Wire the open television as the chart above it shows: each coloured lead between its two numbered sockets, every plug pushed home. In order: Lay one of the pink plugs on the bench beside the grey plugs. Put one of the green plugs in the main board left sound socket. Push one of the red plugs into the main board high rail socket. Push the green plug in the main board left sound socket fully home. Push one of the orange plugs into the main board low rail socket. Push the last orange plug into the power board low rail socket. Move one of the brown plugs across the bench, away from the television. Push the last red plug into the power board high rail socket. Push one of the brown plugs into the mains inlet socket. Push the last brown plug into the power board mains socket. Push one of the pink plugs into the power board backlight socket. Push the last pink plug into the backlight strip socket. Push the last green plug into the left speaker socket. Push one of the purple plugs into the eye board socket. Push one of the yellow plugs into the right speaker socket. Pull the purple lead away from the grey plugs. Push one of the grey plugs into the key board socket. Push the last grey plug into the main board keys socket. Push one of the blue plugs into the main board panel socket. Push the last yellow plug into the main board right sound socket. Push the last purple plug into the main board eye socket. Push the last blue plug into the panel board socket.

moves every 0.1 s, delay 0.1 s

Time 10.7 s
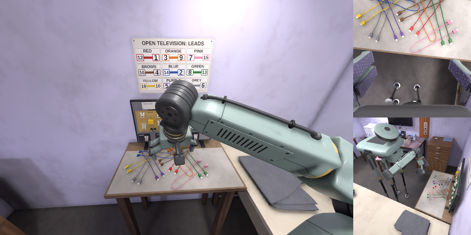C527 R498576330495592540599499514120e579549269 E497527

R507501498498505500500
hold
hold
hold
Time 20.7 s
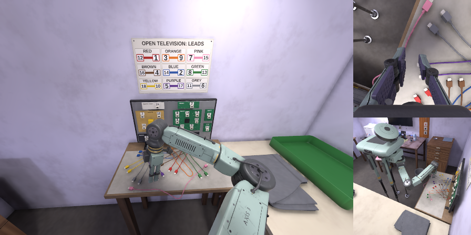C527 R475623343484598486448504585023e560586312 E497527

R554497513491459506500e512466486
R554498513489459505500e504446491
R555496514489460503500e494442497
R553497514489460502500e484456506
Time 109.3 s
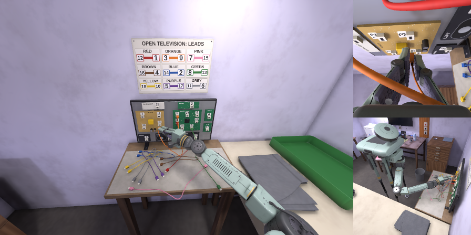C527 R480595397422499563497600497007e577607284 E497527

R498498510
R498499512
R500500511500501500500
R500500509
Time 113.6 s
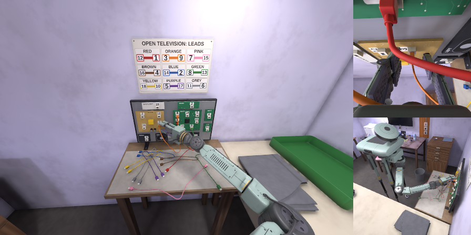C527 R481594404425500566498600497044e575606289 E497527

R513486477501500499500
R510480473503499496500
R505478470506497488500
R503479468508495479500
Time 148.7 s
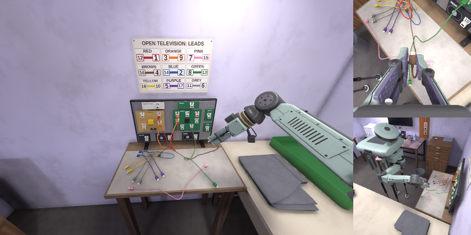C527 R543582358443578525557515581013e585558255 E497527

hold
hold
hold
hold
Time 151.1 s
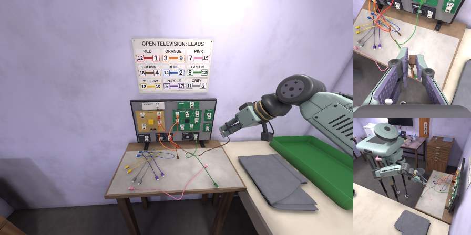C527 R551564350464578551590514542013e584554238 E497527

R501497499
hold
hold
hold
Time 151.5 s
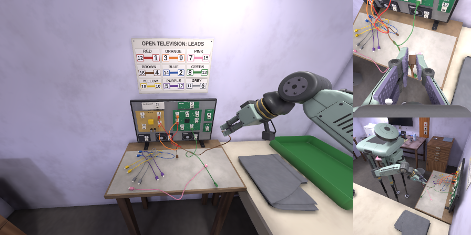C527 R552563349466578552591514539013e583553236 E497527

hold
hold
hold
hold
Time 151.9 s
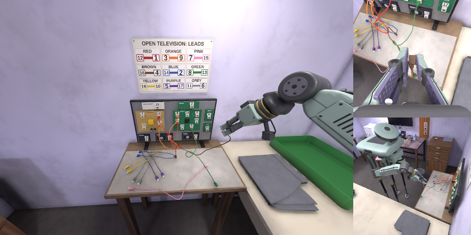C527 R552563349466578552591514540013e583553236 E497527

hold
hold
hold
R500500500500501500500
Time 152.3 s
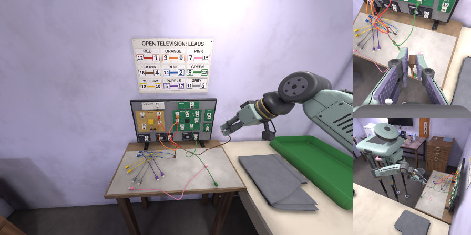C527 R552563349466578552591514540013e583553236 E497527

hold
hold
hold
hold
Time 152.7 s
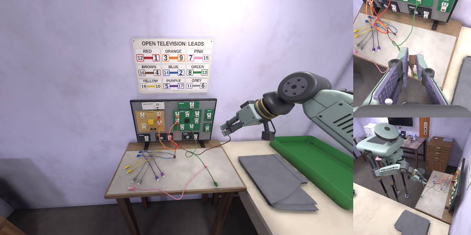C527 R552563349466578552591514539013e583553236 E497527

hold
hold
hold
hold
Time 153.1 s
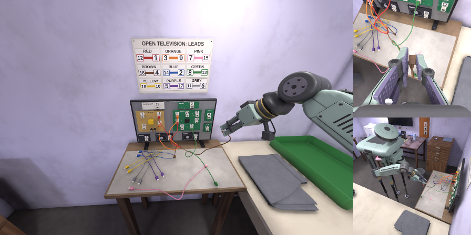C527 R552563349466578552591514539013e583553236 E497527

hold
hold
hold
hold
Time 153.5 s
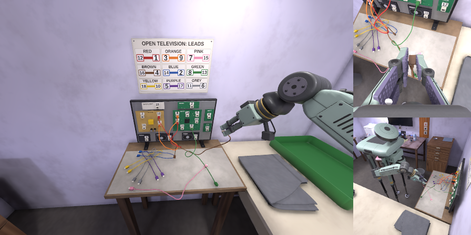C527 R552563349466578552591514539013e583553236 E497527

hold
hold
R501495500500499500500
R501490499
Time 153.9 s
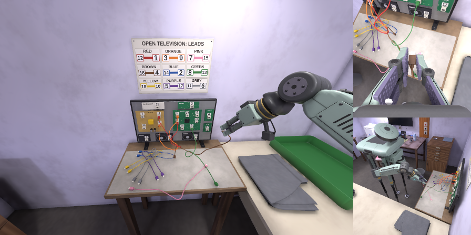C527 R552563349466578552591514539013e583553236 E497527

R502481498499499500500
R502474497498498499500e500497516
R503467498497497499500e500497523
R504467498497497499500e499496525
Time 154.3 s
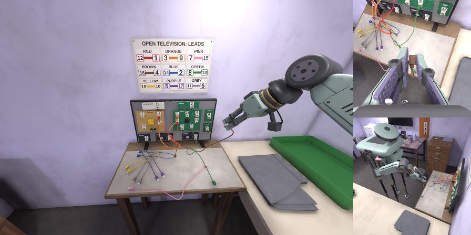C527 R552554348465579550590514541013e583552240 E497527

R504465497497498499500e495489521
R503465497498498498500
R503464497498497498500e492486521
R503465497498497499500e494492529
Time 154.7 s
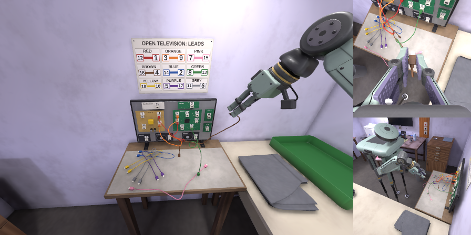C527 R554539347465582545589514544013e581547249 E497527

R503468498498498499500e494495532
R503472498498498499500e492495530
R502478498e493496523
R501486499499499499500e494496515
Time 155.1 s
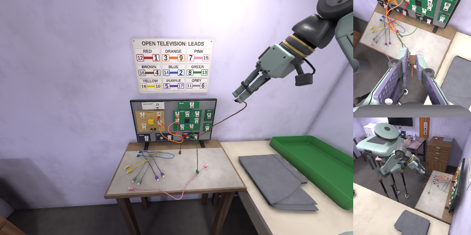C527 R555526346464583542587515547013e579544261 E497527

hold
R500498500
hold
hold
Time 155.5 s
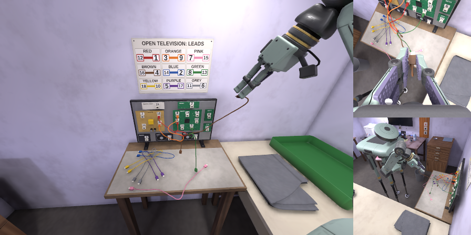C527 R556523346464584541587514547013e577543265 E497527

hold
hold
hold
hold
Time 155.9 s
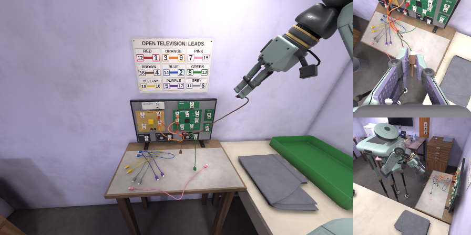C527 R556523346464584541587514547013e577543265 E497527

hold
hold
hold
hold
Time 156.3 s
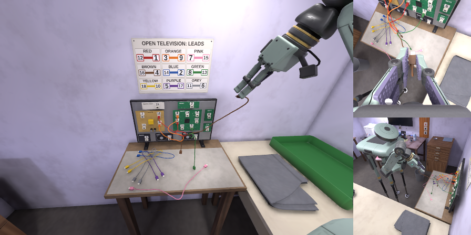C527 R556523346464584541587514547013e577543265 E497527

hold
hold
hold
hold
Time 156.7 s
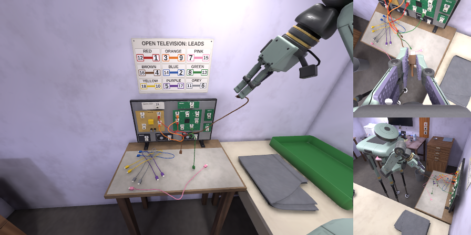C527 R556523346464584541587514547013e577543265 E497527

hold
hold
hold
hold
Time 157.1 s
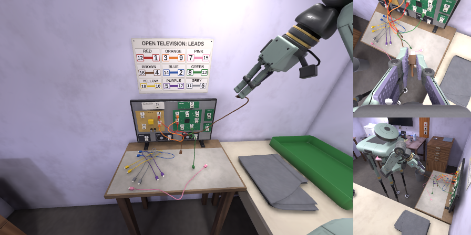C527 R556523346464584541587514547013e577543265 E497527

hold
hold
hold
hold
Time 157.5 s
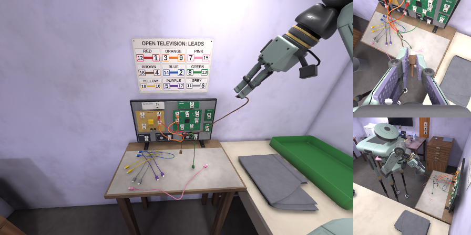C527 R556523346464584541587514547013e577543265 E497527

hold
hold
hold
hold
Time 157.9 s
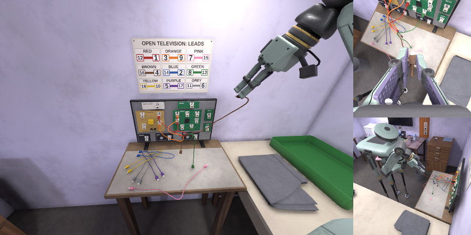C527 R556523346464584541587514547013e577543265 E497527

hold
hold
R504498497503503502500
R509494492508507504500
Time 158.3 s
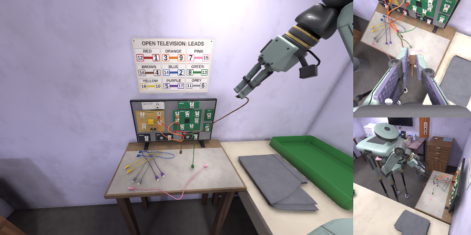C527 R556523346464584541587514547013e577543265 E497527

R516490485515512507500
R521486480520515508500
R523484477523517509500
R522484477523517508500e513536453
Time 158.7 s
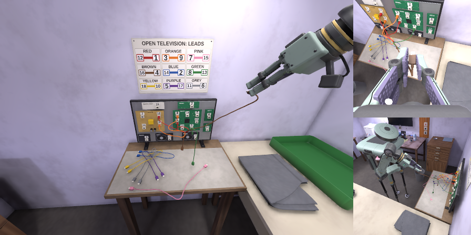C527 R563519339467568566593513533013e583551252 E497527

R517488482519513506500
R511492489512508503500
R505497496506504501500
hold
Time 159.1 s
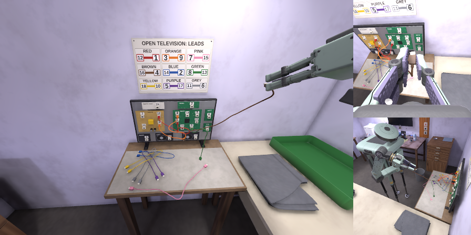C527 R569514333476547585597514520013e587564237 E497527

R500500500
hold
hold
hold
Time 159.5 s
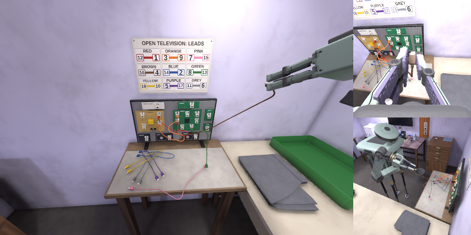C527 R569514333476547585597514520013e587565237 E497527

hold
hold
hold
hold
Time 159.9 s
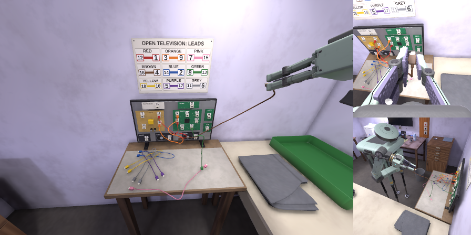C527 R569514333476547585597514520013e587565237 E497527

hold
hold
hold
hold
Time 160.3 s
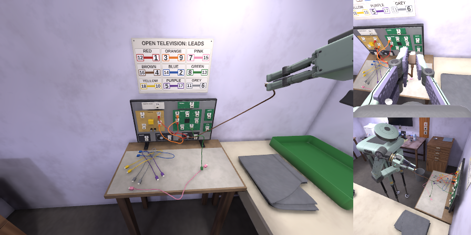C527 R569514333476547585597514520013e587565237 E497527

hold
hold
hold
hold
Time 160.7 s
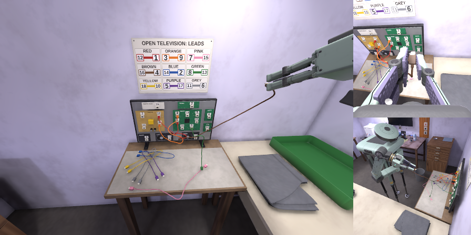C527 R569514333476547585597514520013e587565237 E497527

hold
hold
hold
R502499499
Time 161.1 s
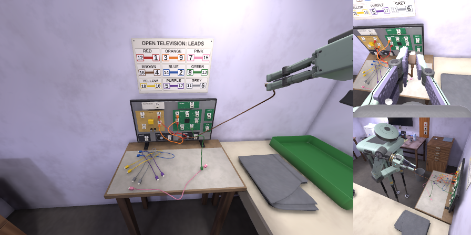C527 R569514333476547585597514520013e587565237 E497527

R504498498
R505497497
R504498497
R504498497
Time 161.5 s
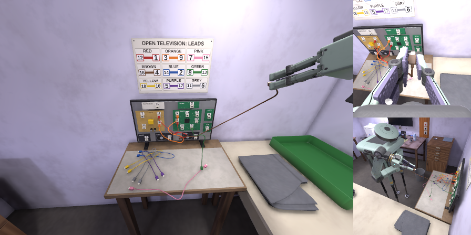C527 R570513332476547585597514520013e587564237 E497527

R505498497
R505497497
R505497498
R505498498
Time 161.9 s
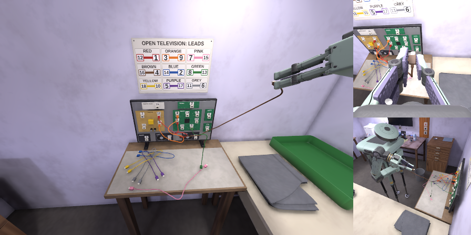C527 R572512331476547585597514520013e587564237 E497527

R505498498
R505498497
R504498497
R505498497500501500500
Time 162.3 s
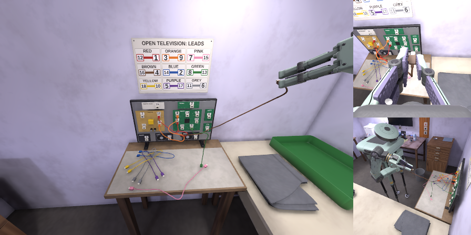C527 R574511330476547585597514520013e587563237 E497527

R505497497
R505497497
R505498498
R505498498e499497497
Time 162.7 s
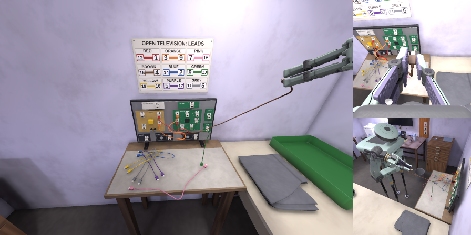C527 R576510328477547585597514519013e587563236 E497527

R505497497
R505497497
R504498497
R504498497
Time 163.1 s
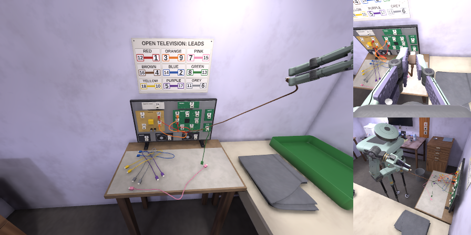C527 R579509327477547585597514519013e586562235 E497527

R505497497
R505497497
R505498498
R505498498
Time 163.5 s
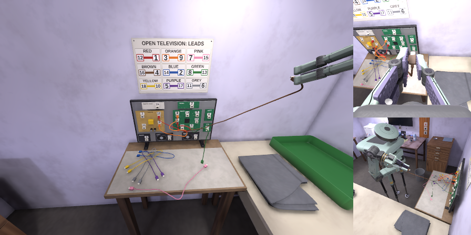C527 R580508326477547585597514519013e586561235 E497527

R505497497
R505497497
R505498497
R505498497
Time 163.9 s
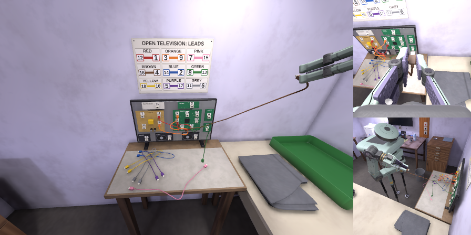C527 R582507325477547585597514519013e586561235 E497527

R505498497
R505497497
R505497498
R505498498
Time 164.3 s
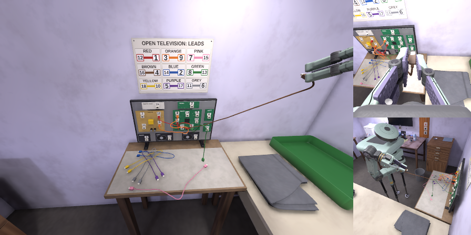C527 R585506324477547585597514519013e586560235 E497527

R505498497
R504498497
R504497497
R505497497
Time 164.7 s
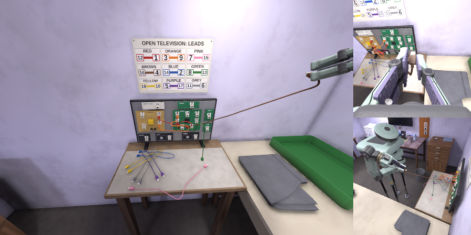C527 R586505323477547585597514519013e585559236 E497527

R505498497
R505498497
R505497498
R505497497e499495498
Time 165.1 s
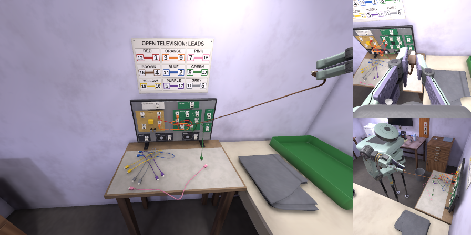C527 R588505322477547585597514519013e585558236 E497527

R503498498e499497497
Re499498497
hold
R501500500
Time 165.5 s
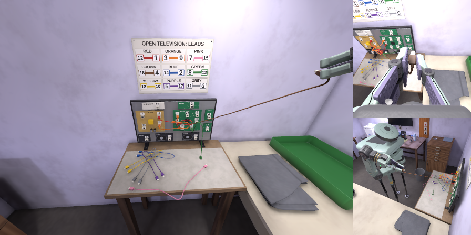C527 R589504321477547585597514519013e585557235 E497527

hold
hold
hold
hold
